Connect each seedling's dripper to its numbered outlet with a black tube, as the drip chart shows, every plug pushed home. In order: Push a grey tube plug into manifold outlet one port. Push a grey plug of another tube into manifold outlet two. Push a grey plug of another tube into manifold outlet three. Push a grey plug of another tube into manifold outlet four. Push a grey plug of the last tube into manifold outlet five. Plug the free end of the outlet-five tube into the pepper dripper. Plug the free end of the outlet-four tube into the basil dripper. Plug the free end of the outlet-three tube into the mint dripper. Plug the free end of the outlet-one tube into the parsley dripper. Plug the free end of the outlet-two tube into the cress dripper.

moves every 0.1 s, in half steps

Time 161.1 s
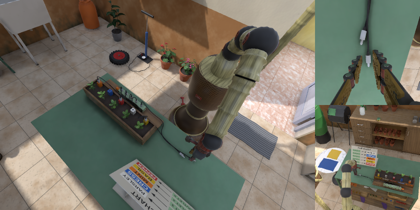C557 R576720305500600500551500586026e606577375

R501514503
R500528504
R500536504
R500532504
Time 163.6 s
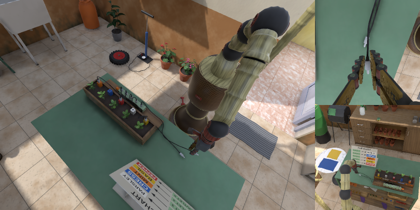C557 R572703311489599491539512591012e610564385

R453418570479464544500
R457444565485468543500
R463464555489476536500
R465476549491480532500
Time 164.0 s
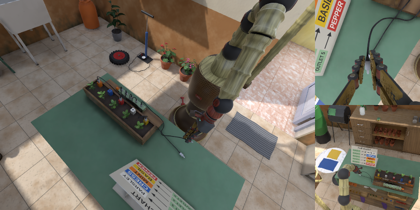C557 R564693322468592477516529594012e616552402

R466480550493482533500
R468482555493486533500
R466482557495488535500
R463482559495488535500
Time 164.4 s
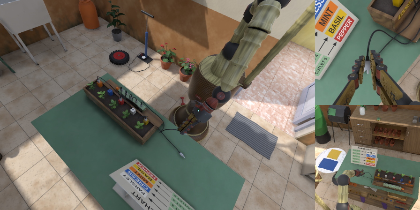C557 R556689334449580467495535593012e621554417

R456482567496488540500
R449480574496490545500e522536559
R445478584495490549500
R438474591497492553500
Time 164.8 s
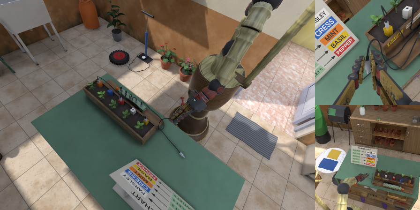C557 R545686350430559460476533591012e627562432

R432474601500494557500
R425474604502500560500e490544520
R420478596505504560500e459540479
R412486579509510557500
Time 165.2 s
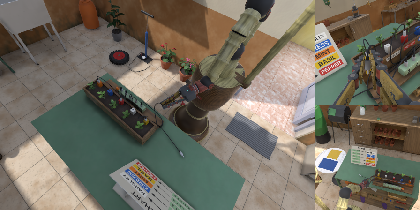C557 R530681369413528460464519592012e626570438

R404494555511512554500
R399512521511512547500
R399524488509508539500
R402534457506506528500
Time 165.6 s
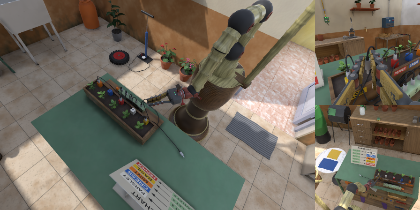C557 R509684371406503467467501595013e610586427

R406538450503504514500
R411530479501508506500
R422518515500510500500
R444508533500510500500
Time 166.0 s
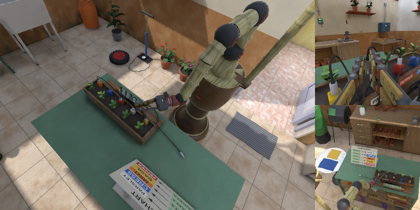C557 R493690366404499472472499596012e597599419

R465502530500508500500
hold
R495498504
hold
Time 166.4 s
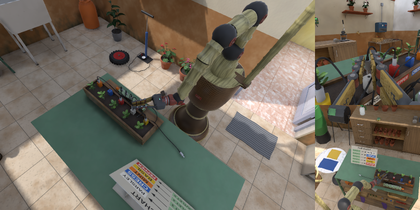C557 R488691370403499475475499597012e595600419

hold
hold
hold
hold
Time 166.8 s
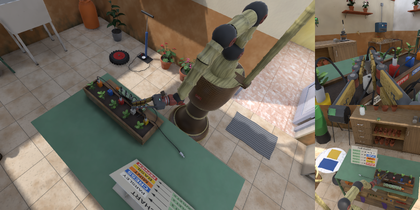C557 R488691370403499475475499597012e595600419

hold
hold
hold
hold
